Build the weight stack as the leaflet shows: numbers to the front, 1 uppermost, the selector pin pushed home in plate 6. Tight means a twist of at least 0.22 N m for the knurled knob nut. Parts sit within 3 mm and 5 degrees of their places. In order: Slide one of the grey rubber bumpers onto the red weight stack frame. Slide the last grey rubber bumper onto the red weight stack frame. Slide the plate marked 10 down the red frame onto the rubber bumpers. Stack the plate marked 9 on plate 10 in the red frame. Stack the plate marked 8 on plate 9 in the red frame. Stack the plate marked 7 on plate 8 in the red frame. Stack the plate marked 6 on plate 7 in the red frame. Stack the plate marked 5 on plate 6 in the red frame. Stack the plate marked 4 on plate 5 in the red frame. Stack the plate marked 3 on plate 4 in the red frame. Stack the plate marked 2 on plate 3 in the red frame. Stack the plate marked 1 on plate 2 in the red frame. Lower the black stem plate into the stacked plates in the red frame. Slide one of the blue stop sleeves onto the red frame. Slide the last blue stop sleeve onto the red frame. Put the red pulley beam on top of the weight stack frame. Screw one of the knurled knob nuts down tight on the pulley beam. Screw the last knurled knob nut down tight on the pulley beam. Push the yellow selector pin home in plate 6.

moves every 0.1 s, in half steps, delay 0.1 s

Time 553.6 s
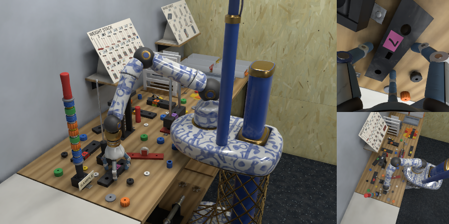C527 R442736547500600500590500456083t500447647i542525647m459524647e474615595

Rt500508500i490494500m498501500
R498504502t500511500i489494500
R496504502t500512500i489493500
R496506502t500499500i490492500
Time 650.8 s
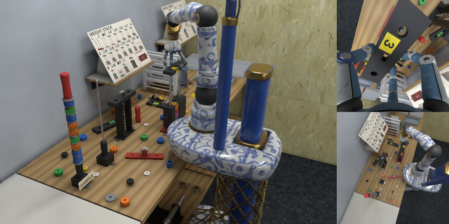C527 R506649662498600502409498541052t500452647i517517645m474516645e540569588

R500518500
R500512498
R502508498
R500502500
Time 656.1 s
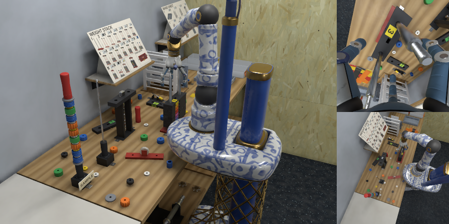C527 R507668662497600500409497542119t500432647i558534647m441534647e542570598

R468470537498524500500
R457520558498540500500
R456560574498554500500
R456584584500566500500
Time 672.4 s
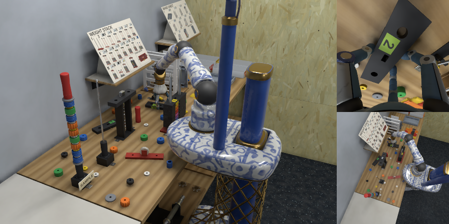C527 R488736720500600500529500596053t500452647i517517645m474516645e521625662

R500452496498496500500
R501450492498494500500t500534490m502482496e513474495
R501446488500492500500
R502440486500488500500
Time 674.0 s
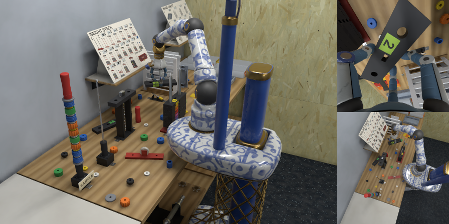C527 R487687704500600501474499597053t500452647i517517645m473516645e533592642

R500422468498470500500
R500424466498470498500
R502424466500470498500
R504424464500470498500
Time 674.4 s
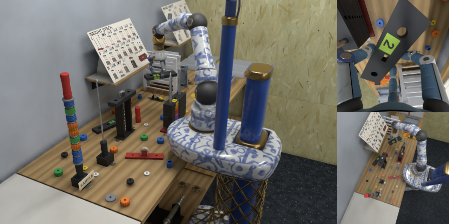C527 R487672697499600501454498589053t500452647i517517645m473516645e535585634

R506422460498470500500
R511422459498468498500
R515424457498468498500
R519428454500468498500
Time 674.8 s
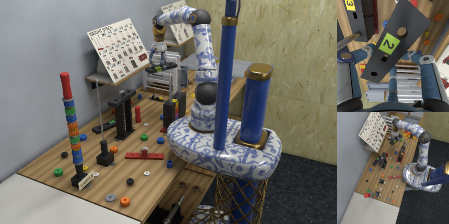C527 R488657689499600502435498576053t500452647i517517645m473516645e538578625

R526436447500470498500
R533446443498470498500
R539460442498474498500
R540474444498476498500
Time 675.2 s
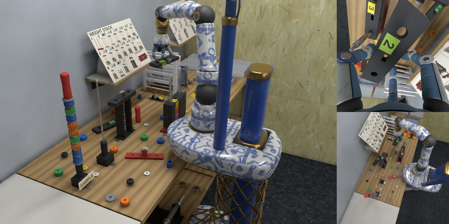C527 R493645679498600502419497559053t500452647i517517645m473516645e541573611

R538484448498480498500
R535490454498484498500
R533498459500488498500
R532506465500492498500
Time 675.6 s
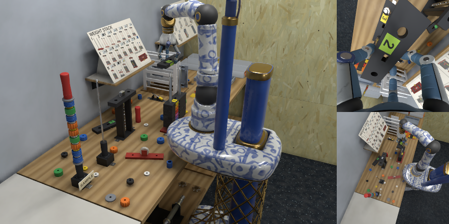C527 R500642668498600502411497546053t500452647i517517645m473516645e541569595

R525510473
R520510480498498498500
R513506489
R507500495
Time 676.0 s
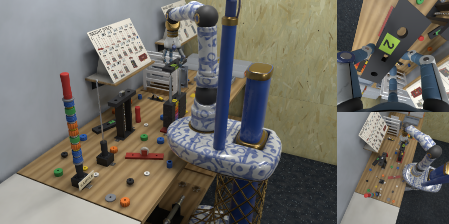C527 R506645662498600502409497542053t500452647i517517645m473516645e540569587

R502496498
hold
hold
hold
hold
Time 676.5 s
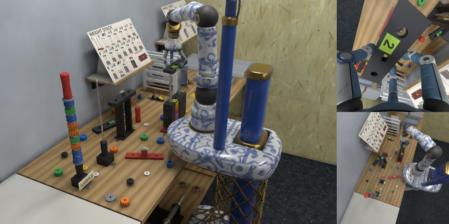C527 R507647661498600502409498542053t500452647i517517645m473516645e540569586

hold
R502492498
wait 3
R500496500
R498500502
R498508504
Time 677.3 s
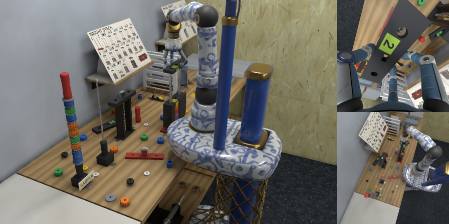C527 R507647661498600502409498542053t500452647i517517645m473516645e540569586

R498516504500498498500
R498520502
R500522500
R500518500
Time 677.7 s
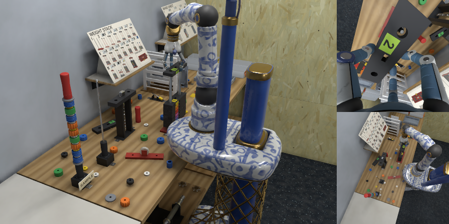C527 R506651662498600502409498541053t500452647i517517645m473516645e541569589

R500514498
R500506498
R500502498
hold
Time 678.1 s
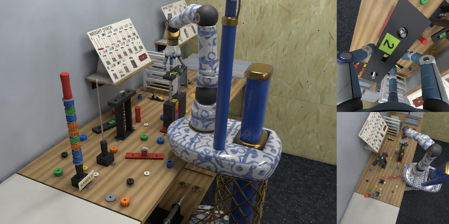C527 R506656662498600502409498541053t500452647i517517645m473516645e541569590

hold
R502492500
hold
hold
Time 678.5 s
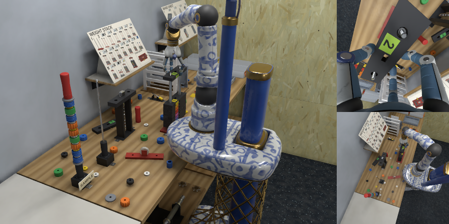C527 R506657662498600502409498541053t500452647i517517645m473516645e541569590

hold
R500500498498500500500
R500510500
R502524500496500500500
R502534500
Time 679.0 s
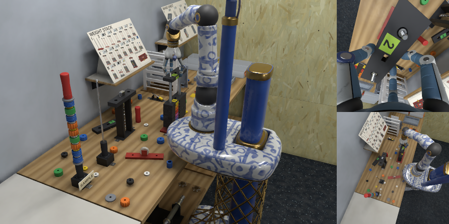C527 R506659662498600501409498541053t500452647i517517645m473516645e541569592

R502548500498500500500
R500556502498500500500
R500560502498500500500
R502560502e511508546
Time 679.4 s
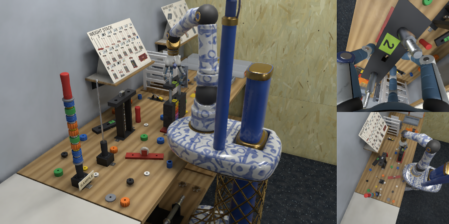C527 R506672662497600498409498541053t500452647i517517645m474516645e542570598

R502558502
R502554502500500500500
R502548502
R502542502
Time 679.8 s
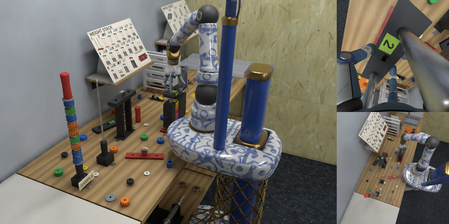C527 R506685662497600497409498542053t500452647i517517645m474516646e544572608

R502530502
R502522502
R502512502
R502504502
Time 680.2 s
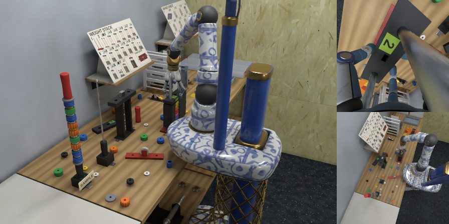C527 R506692662497600498409498542053t500452647i518517646m474516645e544574614

R502498500
hold
hold
R502504500t500518496i494491496m502493498
Rt500499500i499500500m501500500
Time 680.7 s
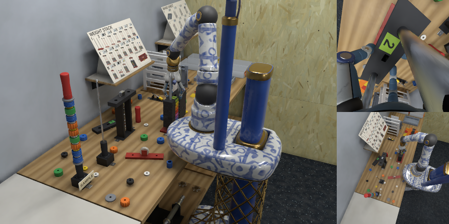C527 R506692662498600498409499542053t500452647i518517646m474516645e544574615

Ri501500500m499500500
R502502502500500500500t500499500i503500500m498500500
Rt500499500i503500500m497500500
Rt500498500i503500500m496500500
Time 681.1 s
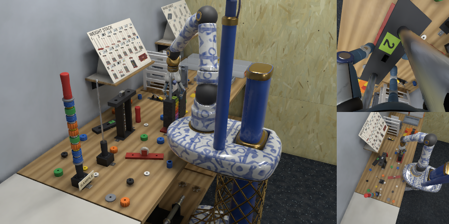C527 R506693662498600498409499541056t500450647i518519646m474518645e544574616

Rt500492500i514504501m486506501
Rt500491500i524509500m481509501
Rt500495500i522507500m487507501
Rt500501500i512503500m495503500
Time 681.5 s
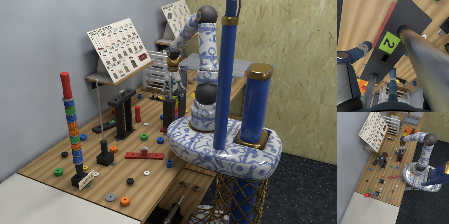C527 R506693662498600498409499541078t500442647i531522646m462522646e544574616

Rt500504500
Rt500505500
Rt500504500
Rt500504500
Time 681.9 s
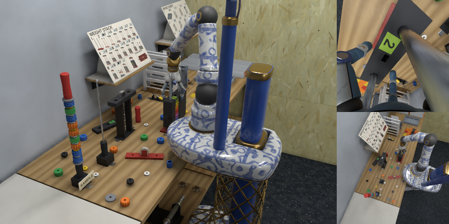C527 R506693662498600498409499541088t500445647i543526646m457525646e544574616

Rt500504500
hold
hold
R498500500
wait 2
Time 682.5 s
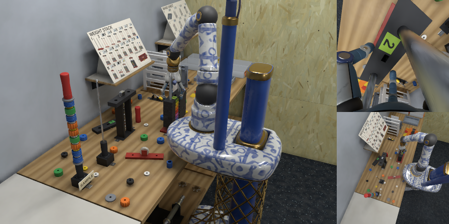C527 R506693662498600498409499541085t500449647i543526646m457525646e544574616

R500500500
Rt500502500
Rt500498500i503501501m497501501
R500496500t500492500i508504501m492504501
R500488500t500484499i512506500m488507500
R502470498t500485500i512507500m488507500
R504452498t500491500
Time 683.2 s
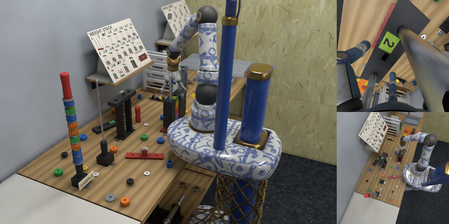C527 R506691662498600498409499541107t500437646i553530647m447530647e544574615

R502426498
R502404498i502501499
R500388496500496500500
R498384498500492500500
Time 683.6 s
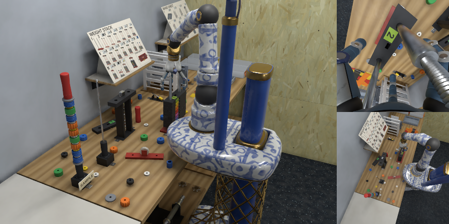C527 R507674662497600499409498541119t500432647i558534647m442533647e543570603

R488404499498478500500
R476432499498462498500
R464468500498444498500
R454494501498430498500
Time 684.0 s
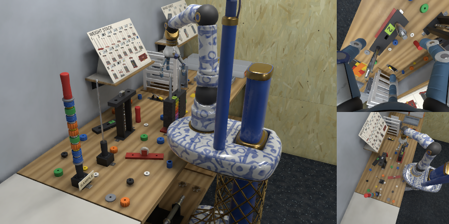C527 R504657662498600498404498527120t500432647i559534646m442534647e541569593

R450510500498424498500
R448516500498422498500
R448516498498422500500e501510548
R448516498498422500500e500512552
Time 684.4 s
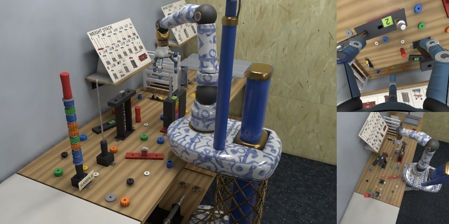C527 R493658661501600497406500466120t500432647i559534646m442534647e541570601

R448518498498422500500e498514554
R446518496498422500500
R448518496496422500500
R450518496496422500500
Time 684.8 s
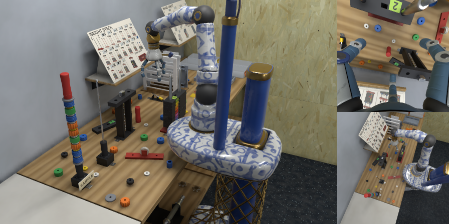C527 R482662661504600496440499420120t500432647i559534646m442534647e540573613

R452520497496422502500
R453520493496422502500
R456518493496428502500
R460516496496436500500
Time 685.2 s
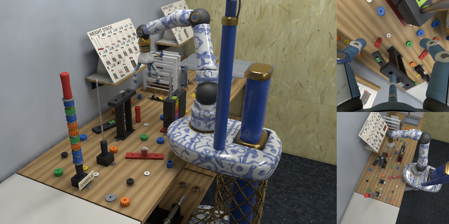C527 R472666660506600495494496400120t500432647i559534646m442534647e537578624

R468512496496448500500
R478508498498464502500
R490504499498482502500
hold
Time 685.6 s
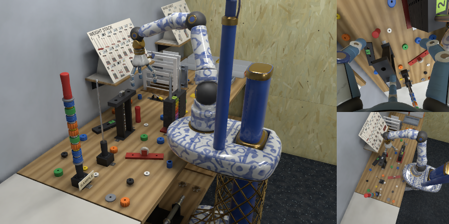C527 R466669659507600495526493404120t500432647i559534646m442534647e533583631

hold
hold
R500500498
R500502498
R500508496498500498500
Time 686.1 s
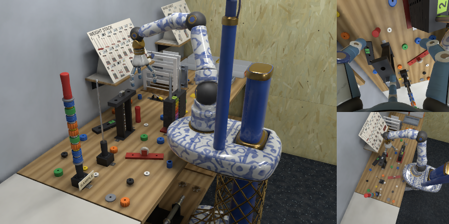C527 R465669659507600494528493404120t500432647i559534646m442534647e533583632

R503514494496500496500e486504500
R503522490495500493500e477502493
R503528488493500491500e467500488
R504530486493502489500e461500486
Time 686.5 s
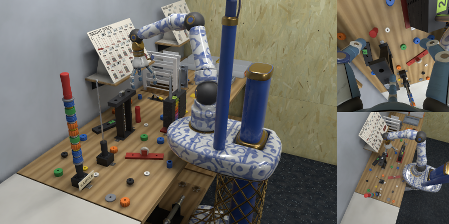C527 R466672658510599492528489404120t500432647i559534646m442534647e531584632

R504530486493502489500e456500481
R506528487493502489500e455498475
R506526487493504491500e453498469
R503520490495506493500e454496465
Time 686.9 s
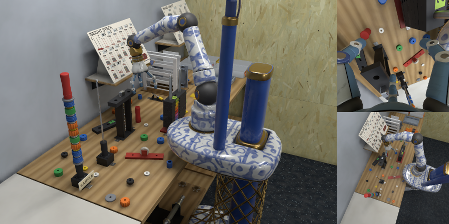C527 R467678655518597486525482405120t500432647i559534646m442534647e522584628

R501510494498506496500e456496459
R500502500500506498500e461494455
R500494502502504500500e465494452
R499486508504502502500e471492451
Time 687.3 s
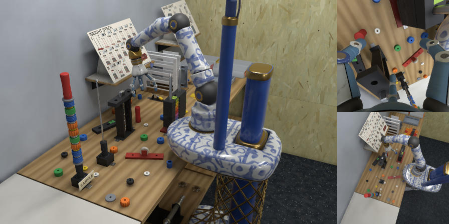C527 R468681653521596483521479404120t500432647i559534646m442534647e513583619

R499480510506498505500e477492451
R498476514507496509500e483492452
R498472514507496509500e489492454
R496470514507496509500e494492461
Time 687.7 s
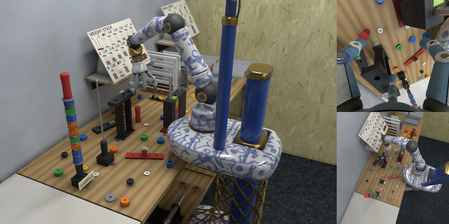C527 R467677655517598487522483404120t500432647i559534646m442534647e507581609

R496470514507494511500e498492466
R497472512507496511500e500494468
R497476508507498507500e501494476
R497482506506498505500e500496484
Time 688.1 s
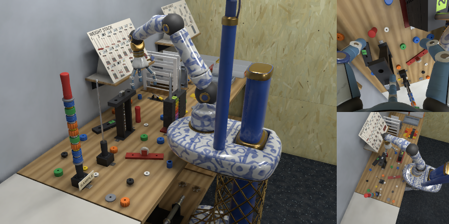C527 R466671658510599492526490404120t500432647i559534646m442534647e507580602

R500490504e499498490
R500496502e498500496
hold
hold
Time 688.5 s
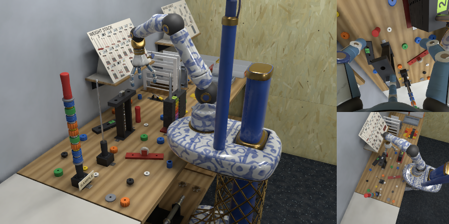C527 R466669659508600495527493404120t500432647i559534646m442534647e506579600

hold
R491494491500512500500
R480490482502528500500
R467484472504546498500
R458478463504560496500
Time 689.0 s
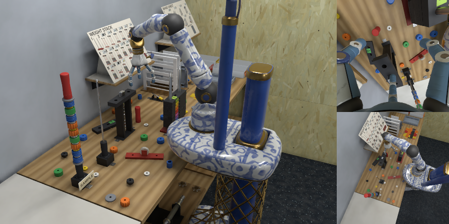C527 R463668657507600495518494402120t500432647i559534646m442534647e506579599

R448474458504572496500e475510471
R445472454504578496500
R443472451505580494500
R445472454505580494500
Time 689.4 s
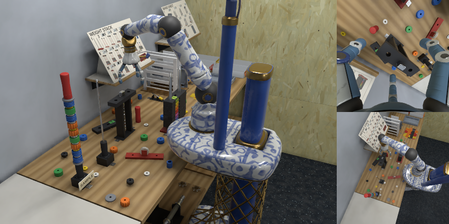C527 R453662649507600495468498405120t500432647i559534646m442534647e502581593

R445472454504580496500
R445472452504580496500e469522470
R445474452504580496500e465526470
R445476454504580496500e465528474
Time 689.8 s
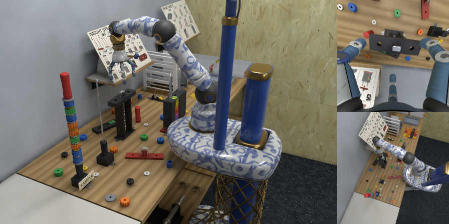C527 R441656639508600495421503439120t500432647i559534646m442534647e496584587

R449484456504580496500
R452494458505580494500
R456504461505580494500
R458512463506580497500
